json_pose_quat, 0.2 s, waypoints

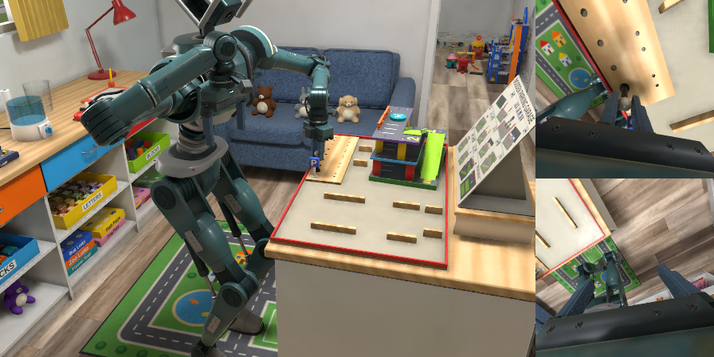R 239 -313 347, 0 -1 -100, -19 -98 1, 110. L 308 193 77, 0 0 -100, 83 -56 0, 22. Base. Camera 794 -1301 800, -37 81 -46, 92 40 -3
{"right": {"position": [0.239, -0.313, 0.347], "rotation": [0.003, 0.995, -0.097, -0.002], "gripper": 0.110}, "left": {"position": [0.308, 0.193, 0.077], "rotation": [0.000, -0.883, -0.469, 0.001], "gripper": 0.022}, "base": [0.000, 0.000, 0.000]}

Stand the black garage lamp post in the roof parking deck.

{"right": {"position": [0.239, -0.312, 0.347]}, "left": {"gripper": 0.018}}
